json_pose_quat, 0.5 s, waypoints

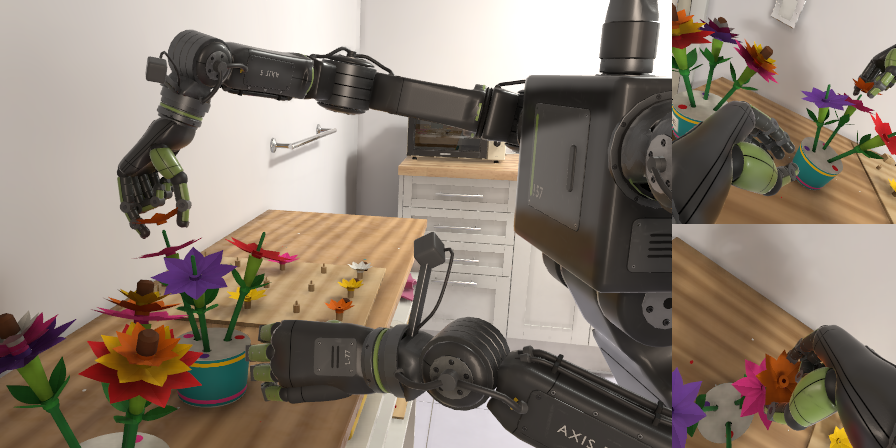R 612 -46 221, -25 23 -94, 93 -21 -29, 26, tips 15 18 125, 15 74 126, 6 43 73, -10 40 64, -22 39 58. L 448 142 130, 30 -87 -40, -95 -25 -16, 11, tips 15 -34 124, 21 -60 125, 4 -60 125, -12 -60 122, -28 -62 109. Base. Camera 442 786 419, -7 -97 -23, -100 7 1
{"right": {"position": [0.612, -0.046, 0.221], "rotation": [0.168, -0.778, -0.604, 0.027], "gripper": 0.026, "thumb": [0.015, 0.018, 0.125], "index": [0.015, 0.074, 0.126], "middle": [0.006, 0.043, 0.073], "ring": [-0.010, 0.040, 0.064], "little": [-0.022, 0.039, 0.058]}, "left": {"position": [0.448, 0.142, 0.130], "rotation": [0.278, 0.634, -0.545, 0.473], "gripper": 0.011, "thumb": [0.015, -0.034, 0.124], "index": [0.021, -0.060, 0.125], "middle": [0.004, -0.060, 0.125], "ring": [-0.012, -0.060, 0.122], "little": [-0.028, -0.062, 0.109]}, "base": [0.000, 0.000, 0.000]}

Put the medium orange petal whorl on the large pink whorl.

{"right": {"position": [0.609, -0.043, 0.213], "rotation": [0.168, -0.778, -0.605, 0.026], "gripper": 0.023, "thumb": [0.015, 0.019, 0.125], "index": [0.015, 0.072, 0.126], "middle": [0.006, 0.043, 0.072], "little": [-0.021, 0.039, 0.058]}, "left": {"index": [0.021, -0.059, 0.126], "ring": [-0.013, -0.060, 0.122]}, "base": [0.000, 0.000, 0.001]}
